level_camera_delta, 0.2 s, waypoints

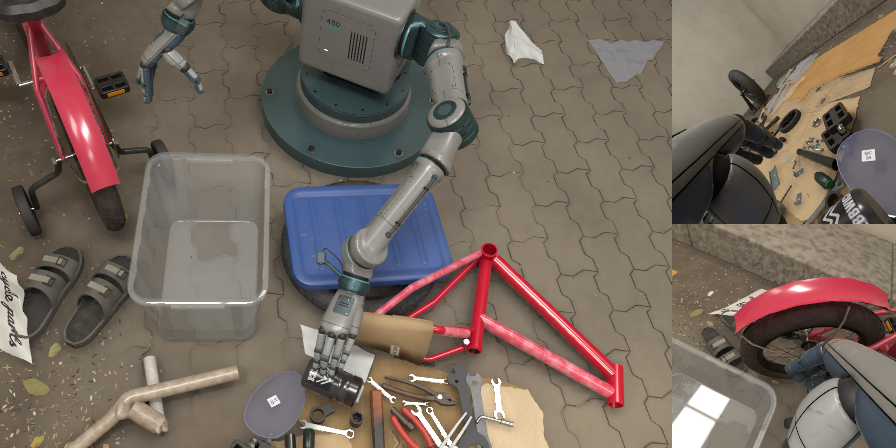R -247 972 964, 31 90 -32, -95 31 -4, 93, tips 15 -10 122, 21 103 119, 4 105 123, -13 105 119, -28 101 98. L 101 1241 530, -3 93 -36, 38 34 86, 93, tips 15 10 122, 21 -103 119, 4 -105 123, -13 -106 119, -28 -102 98. Camera 1408, 8 82 56, 100 -9 0

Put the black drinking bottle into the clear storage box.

R500501500 L500512500
